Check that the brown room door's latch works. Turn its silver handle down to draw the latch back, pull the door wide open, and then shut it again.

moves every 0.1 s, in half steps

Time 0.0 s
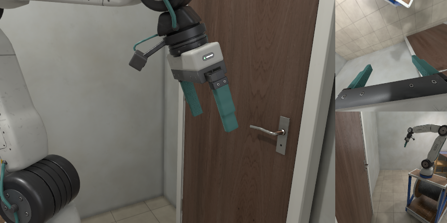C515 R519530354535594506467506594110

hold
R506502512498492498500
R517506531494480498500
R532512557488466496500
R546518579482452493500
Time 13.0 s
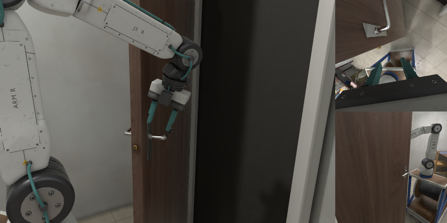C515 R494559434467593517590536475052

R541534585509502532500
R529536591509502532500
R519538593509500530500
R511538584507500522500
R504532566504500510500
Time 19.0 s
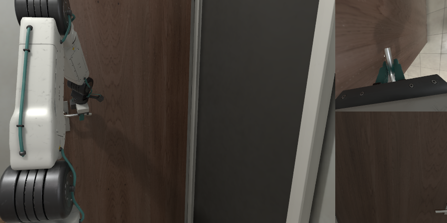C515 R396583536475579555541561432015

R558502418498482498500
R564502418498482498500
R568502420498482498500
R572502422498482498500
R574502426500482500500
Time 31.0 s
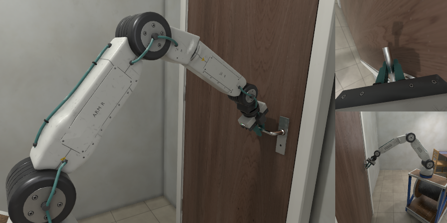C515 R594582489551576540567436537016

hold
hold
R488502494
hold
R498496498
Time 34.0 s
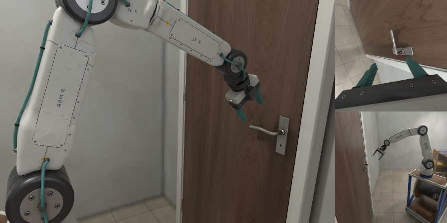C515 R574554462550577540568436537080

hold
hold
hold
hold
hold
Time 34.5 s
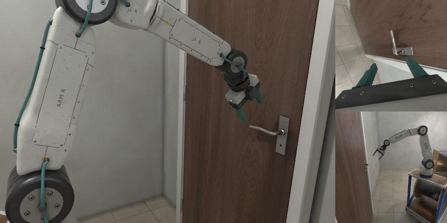C515 R574554462550577540568436537080

hold
hold
hold
hold
hold
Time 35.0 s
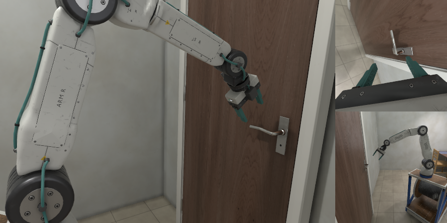C515 R574554462550577540568436537080

done
